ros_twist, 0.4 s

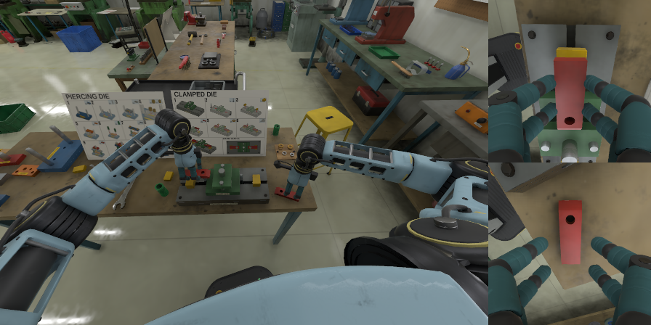R 369 -290 67, 0 1 -100, 80 -61 0, 46, tips 19 -31 131, 19 31 131, -19 31 131, -19 -31 131. L 504 59 127, -1 0 -100, 97 -26 -1, 26, tips 19 21 130, 19 -21 131, -19 -21 130, -19 21 130. Base. Camera 126 -23 624, 59 -17 -79, -28 -96 0

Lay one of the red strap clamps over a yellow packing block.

right_twist: {linear: {x: 0.000, y: 0.000, z: 0.000}, angular: {x: 0.00, y: 0.00, z: 0.00}}
right_gripper: {position: 0.046}
right_thumb: {thumb_x: 0.000, thumb_y: 0.000, thumb_z: 0.000}
right_index: {index_x: 0.000, index_y: 0.000, index_z: 0.000}
right_middle: {middle_x: 0.000, middle_y: 0.000, middle_z: 0.000}
right_ring: {ring_x: 0.000, ring_y: 0.000, ring_z: 0.000}
left_twist: {linear: {x: 0.003, y: 0.003, z: -0.020}, angular: {x: -0.03, y: -0.02, z: 0.00}}
left_gripper: {position: 0.011}
left_thumb: {thumb_x: 0.000, thumb_y: 0.000, thumb_z: 0.000}
left_index: {index_x: 0.000, index_y: 0.000, index_z: 0.000}
left_middle: {middle_x: 0.000, middle_y: 0.000, middle_z: 0.000}
left_ring: {ring_x: 0.000, ring_y: 0.000, ring_z: 0.000}
cmd_vel: {linear: {x: 0.000, y: 0.000}, angular: {z: 0.000}}
